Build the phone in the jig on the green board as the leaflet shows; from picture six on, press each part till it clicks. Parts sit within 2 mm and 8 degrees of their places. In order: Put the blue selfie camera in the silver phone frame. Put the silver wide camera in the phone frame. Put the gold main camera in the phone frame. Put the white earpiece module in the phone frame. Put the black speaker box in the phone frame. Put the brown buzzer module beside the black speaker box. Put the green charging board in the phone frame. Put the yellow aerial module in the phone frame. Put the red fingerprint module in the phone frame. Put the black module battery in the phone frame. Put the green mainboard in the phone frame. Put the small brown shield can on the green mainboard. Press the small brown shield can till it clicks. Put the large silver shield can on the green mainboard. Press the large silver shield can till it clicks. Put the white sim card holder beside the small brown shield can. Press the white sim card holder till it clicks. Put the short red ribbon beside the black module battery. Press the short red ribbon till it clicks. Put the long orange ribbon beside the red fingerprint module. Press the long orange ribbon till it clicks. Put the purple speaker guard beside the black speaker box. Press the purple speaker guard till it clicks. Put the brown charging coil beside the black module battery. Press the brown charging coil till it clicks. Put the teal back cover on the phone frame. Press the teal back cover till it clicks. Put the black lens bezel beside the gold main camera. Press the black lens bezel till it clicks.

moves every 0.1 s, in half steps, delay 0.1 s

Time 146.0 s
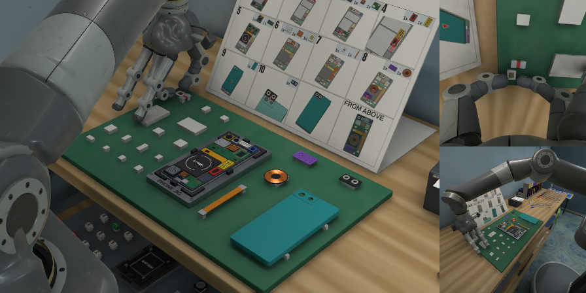C534 R474670554500600500430500429014t500480658i530625656m500517660r470625657e475570460

Rt500505500m500495500
Rt500505500m500495500
Rt500501500i500499501m500498500
Rt500500499i500497503m500498499r500498502
Ri500495504m500498498r500497503
Ri500494505
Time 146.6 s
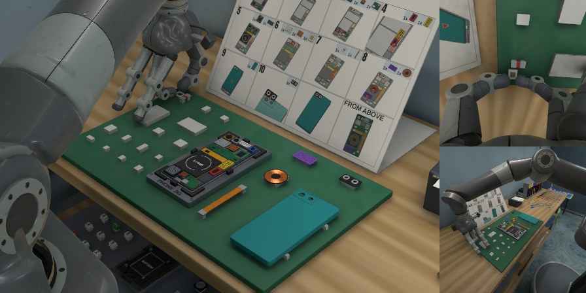C534 R474670554500600500430500429008t500483659i530625656m500515661r470625657e475569460

hold
hold
R502490502i500494505r500499501
R502476500
R506464488500506500500
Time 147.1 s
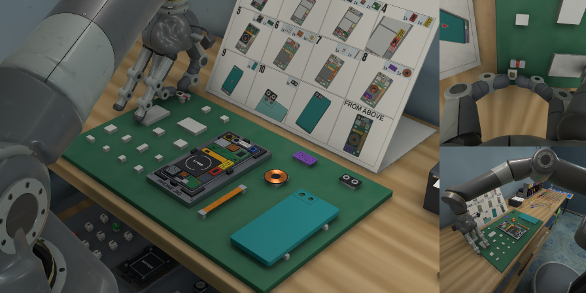C534 R474669554500600500430500429008t500482658i530622659m500514660r470622660e475569460

R514462474500516500500
R523470458500530500500
R529484444500542500500
R535494435500550500500e537448453
R537498431500554500500e535452453
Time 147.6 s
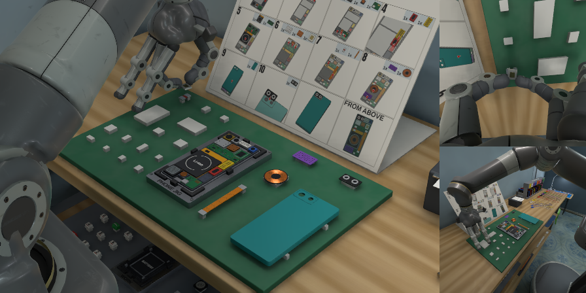C534 R479661546500600500416500445008t500482658i530618662m500514660r470621660e480557453

R537500429498554502500
R535498429498556502500
R537500429498556500500
R537500429498556500500
R537500429500556500500
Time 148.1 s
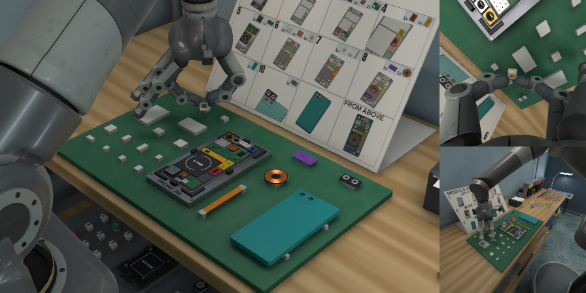C534 R489661527500600500400500495008t500482658i530618662m500514660r470621660e487544440

R537498429500556500500
R535498431500554502500
R533500434498554502500
R533500438498552500500
R529500444500548500500
